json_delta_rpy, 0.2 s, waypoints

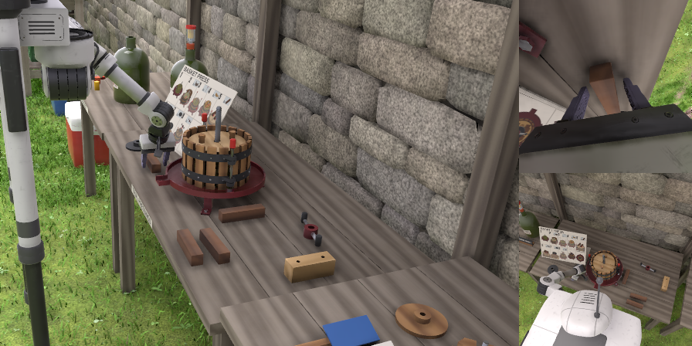R 559 371 22, 1 42 -91, -100 3 0, 63. Base. Camera 61 -1405 794, 42 82 -40, 90 -42 7

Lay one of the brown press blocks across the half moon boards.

{"arm": {"position": {"x": -0.1, "y": -0.1, "z": 0.1}, "rotation": {"roll": 0.0, "pitch": 0.0, "yaw": -0.2}, "grip": 0.21}, "base": {"forward": 0.1, "left": 0.2, "turn_left": 0.0}}
